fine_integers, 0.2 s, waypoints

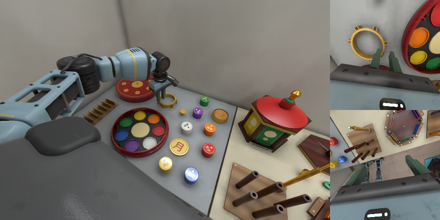R 389 -290 282, 1 1 -100, 0 -100 -1, 110. L 609 373 64, 0 0 -100, -97 23 0, 24. Base. Head 34 46. Camera 168 45 541, 57 39 -72, 56 -83 0
38932,-29025,28219,-31336,-21,-123,11000,60871,37289,6445,-19505,24623,71,2365,0,0,0,5966,8039

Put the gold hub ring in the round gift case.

38940,-28964,28190,-31353,-14,-117,11000,60934,37220,6079,-19514,24598,55,2365,-2,1,-1,5945,8034
